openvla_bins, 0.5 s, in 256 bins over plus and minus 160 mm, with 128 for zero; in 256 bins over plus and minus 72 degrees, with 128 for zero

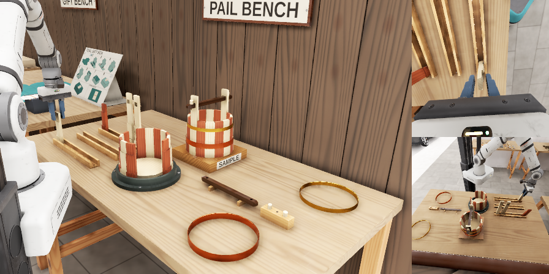R -583 -82 1430, -1 94 35, -73 23 -64, 25. Base. Camera 547, 1 -94 -35

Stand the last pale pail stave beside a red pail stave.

128 128 128 128 128 128 0 128 128 128
